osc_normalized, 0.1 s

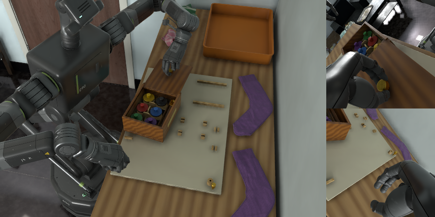R 431 -257 163, 1 0 -100, 70 71 0, 22, tips 15 29 125, 24 65 125, 6 65 125, -10 40 66, -21 39 59. L 317 286 109, 2 -4 -100, 5 100 -4, 15, tips 15 -32 124, 24 -62 125, 7 -62 125, -10 -43 56, -22 -42 51. Camera 867 -646 1074, -35 56 -75, 85 53 0

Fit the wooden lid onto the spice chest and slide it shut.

[-0.002, 0.002, 0.002, 0.000, 0.000, 0.000, 0.55, 0.000, 0.000, 0.000, 0.000, 0.000, 0.000, 0.000, 0.000, 0.000, 0.000, 0.000, 0.000, 0.000, 0.000, 0.000, 0.012, -0.078, 0.000, 0.000, 0.000, 0.000, 0.99, 0.000, 0.000, 0.000, 0.000, 0.000, 0.000, 0.000, 0.000, 0.000, 0.000, 0.000, 0.000, 0.000, 0.000, 0.000]
